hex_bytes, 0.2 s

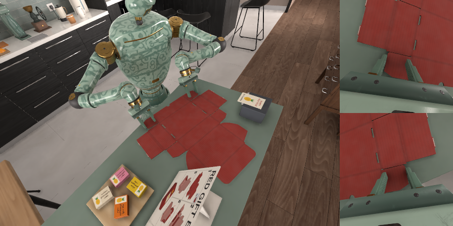R -196 653 503, 35 88 -33, -78 8 -62, 52. L 62 652 707, 25 87 -42, -78 -7 -62, 52. Base. Camera 674, -9 76 65, 99 12 0

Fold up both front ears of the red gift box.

8537C277280080080089A84984977780080080089A800800800
